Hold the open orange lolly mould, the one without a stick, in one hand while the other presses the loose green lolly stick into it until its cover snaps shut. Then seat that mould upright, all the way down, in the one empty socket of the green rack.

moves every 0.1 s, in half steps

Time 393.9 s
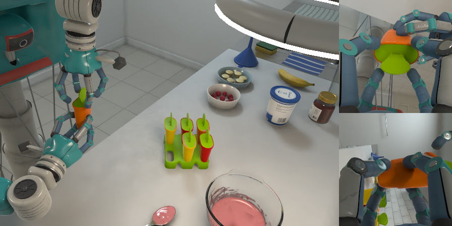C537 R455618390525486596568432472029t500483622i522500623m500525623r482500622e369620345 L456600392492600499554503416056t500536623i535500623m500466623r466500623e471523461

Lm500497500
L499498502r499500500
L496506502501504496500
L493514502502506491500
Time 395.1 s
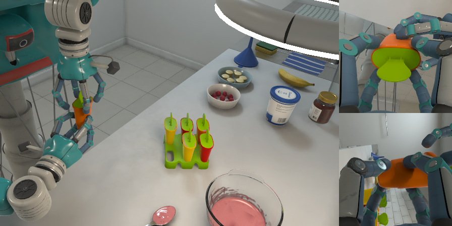C537 R455618390525486596568432472028t500483622i522500623m500525623r482500622e369620345 L455604392500600500550500414052t500533623i533500623m500468623r468500623e468523458

Lt500502500i501500500m500513500r513500500
Lt500498499i496500499m500503499r503500499
Lt500493498i490500497m500506497r506500497
Lt500487497i483500495m500509496r509500496
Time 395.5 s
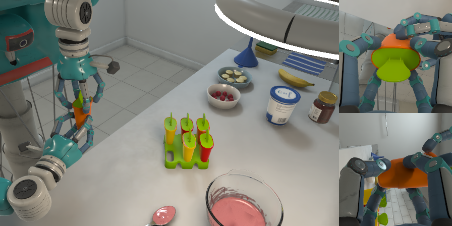C537 R455618390525486596568432472028t500483622i522500623m500525623r482500622e369620345 L455604392500600500550500414047t500532623i532500624m500472624r473500624e468523458

Lt500487496i482500494m500513495r512500495
hold
Lm501513495r513501495
Lt500490497i484501495m501513495r512501495
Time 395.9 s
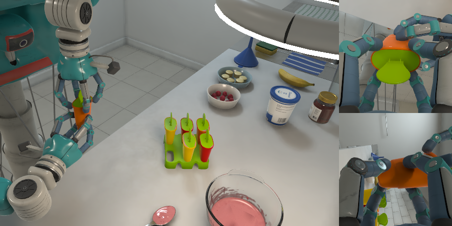C537 R455618390525486596568432472028t500483622i522500623m500525623r482500622e369620345 L455604392500600500550500414044t500531623i530500623m500473623r473500623e468523458

hold
hold
Rt500514492i476500487m500474487r521500488
Rt500506496i485500493m500483493r512500494
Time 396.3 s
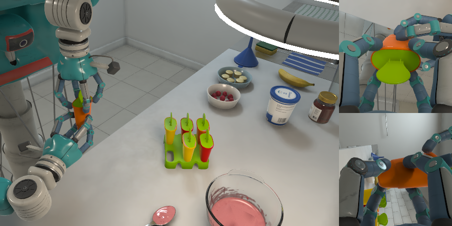C537 R455618390525486596568432472028t500483622i522500623m500525623r482500622e369620345 L455604392500600500550500414044t500531623i530500623m500473623r473500623e468523458

Rt500493499i500500498m500498498r496500499
Rt500486501i509500500m500506500r487500501 Li484501495m501513496r512501496
Rt500486501i510500500m500507500r486500501 Li484501495m501513496r512501496
Ri509500501m500507500 Lt500490497i484501495m502513495r511501496
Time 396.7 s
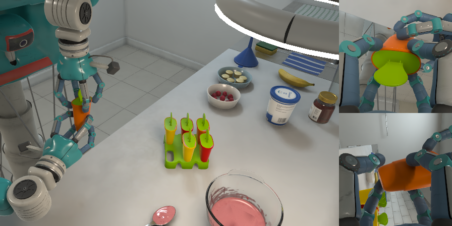C537 R455618390525486596568432472044t500471623i528500623m500529623r473500623e369620345 L455604392500600500550500414043t500529623i530500623m500472623r475500622e468523458

Rt500497500i505500500m500504500r495500500 Li485501495m502514495r510501496
Ri501500500m500501500r499500500 Li485501495m502514495r511501496
Li485501495m502514495r510501497
Li484501495m502514495r510501497
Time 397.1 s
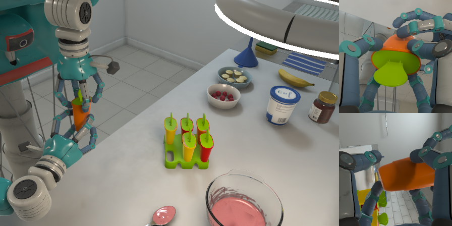C537 R455618390525486596568432472051t500468623i533500623m500532623r468500623e369620345 L455604392500600500550500414042t500528623i530500623m500472623r475500622e468523458

Li484501495m502514495r510501497
Li485501495m502514495r510501497
Li485501495m502514495r510501497
R495500496t500494500i506500500m500507500r493500500 Li485501495m503514495r510501497
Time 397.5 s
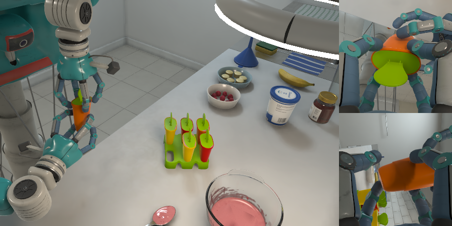C537 R455618390525486596568432472051t500468623i532500623m500532623r468500623e369620345 L455604392500600500550500414042t500528623i530500623m500472623r474500623e468523458

R491504476t500493500 Li485501495m503514495r510501497
R487508457 L504500501i485501495m503514495
R484510446i503500500 L517506502501496498500m503514495e500502497
R482512442 L537516503503490497500m503514495e503508497
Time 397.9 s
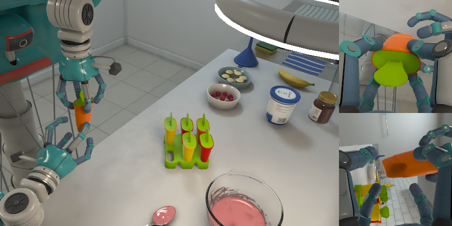C537 R453620382525486596568432472064t500461623i538500623m500538623r462500623e368619343 L457605392500600501551500414042t500528623i530500623m500472623r474500623e468523458

R482512442 L560526505504486495500m503514495e511520496
R484512446 L578536505505482494500m503514495
R489508458 L590540507508480494500m503514495
R491506474 L593542507508480494500m503514495
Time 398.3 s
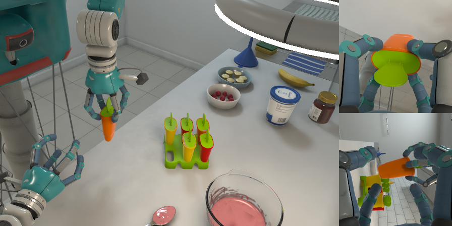C537 R450623370525486596568432472064t500461623i538500623m500539623r461500623e368616340 L473613393503600505562502422042t500528623i530500623m500472623r474500623e472530457

R495500488 L595538507507480492500m503514495e515550489
R497498497 L590532507505482494500m503514495e509546487
L578524505504486495500m503514495r509500497
L570516505504490495500m503514495
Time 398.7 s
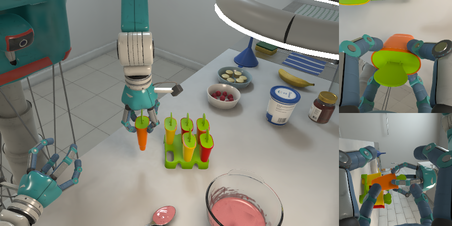C537 R449624368525486596568432472064t500461623i538500623m500539623r461500623e369616340 L493621394506599511572503431042t500528623i530500623m500472623r474500623e475541455

L565508504503492497500m504514495
L563504505501494498500m504514495
L555502504m504514495
L543500503501498498500m504514494
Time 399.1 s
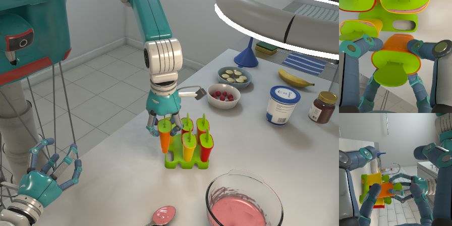C537 R449624368525486596568432472064t500461623i538500623m500539623r461500623e369616340 L507623395506599512575503434042t500528623i530500623m500472623r474500623e476550453

L521498503m504514494
Lm504514494
Lm504514495
Lm504514495
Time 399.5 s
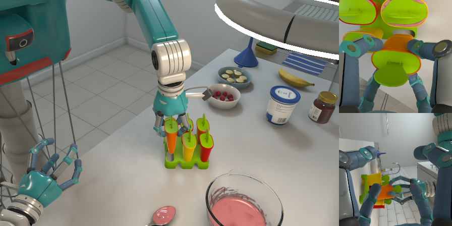C537 R449624368525486596568432472064t500461623i538500623m500539623r461500623e369616340 L509623395507599513575503434042t500528623i530500623m500473623r474500623e475553452

Lm504514495
Li484500495m504514495
Lm504514495r508500498
Lm504514495
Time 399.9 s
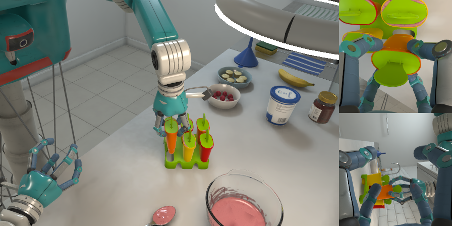C537 R449624368525486596568432472064t500461623i538500623m500539623r461500623e369616340 L510623395507599513575503434042t500528623i530500623m500472623r474500623e475553452

Lm504514495
Lm504514495
Lm504514495
Lm504514495
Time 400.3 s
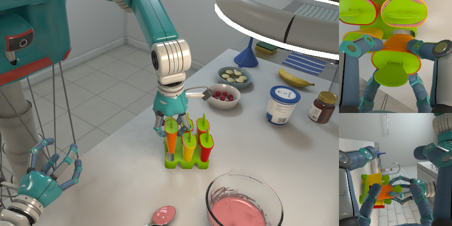C537 R449624368525486596568432472064t500461623i538500623m500539623r461500623e369616340 L510623395507599513575503434042t500528623i530500623m500472623r474500623e475553452

Lm504514495
L499502502503502503500m504514495
L499508502505502504500m505514495
L497516500m505514495
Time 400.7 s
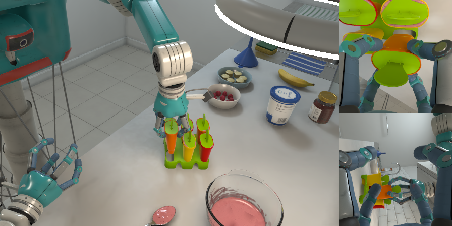C537 R449624368525486596568432472064t500461623i538500623m500539623r461500623e369616340 L509624395505599515575506434042t500528623i530500623m500472623r474500623e474556450

L497516500i484499495m505514495
L499518502i484499495m505514495
L500518500i484499495m505514495
L498518499i484499495m505514495r508499498
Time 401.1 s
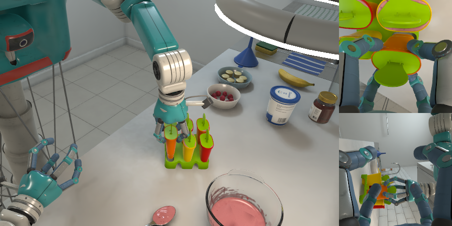C537 R449624368525486596568432472064t500461623i538500623m500539623r461500623e369616340 L510629395505599515575506434042t500528623i530500623m500472623r474500623e473560449

L497516500i484499495m505514495r508499498
L499514502i484499495m505514495r508499498
L500510500t501492498i485499495m505514495r508499498
L500508500i485499495m505514495r508499498
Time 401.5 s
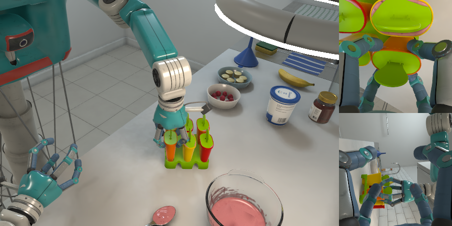C537 R449624368525486596568432472064t500461623i538500623m500539623r461500623e369616340 L510633395505599515575506434042t500528623i530500623m500472623r474500623e472563449

L499506502i484499495m505514495r508499497
Li485499495m505514495r508499497
Li485499495m505514495r508499497
Li485499495m505514495r508499498
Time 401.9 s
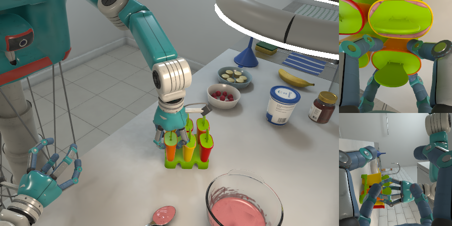C537 R449624368525486596568432472064t500461623i538500623m500539623r461500623e369616340 L510633395505599515575506434042t500528623i530500623m500472623r474500623e472564448

Li485499495m505514495r508499498
Lt500495498i490499497m503509497r505499499
Lt500499500i498500500m501502500r501500500
L500502500t500501500i501500500m500499500r499500500
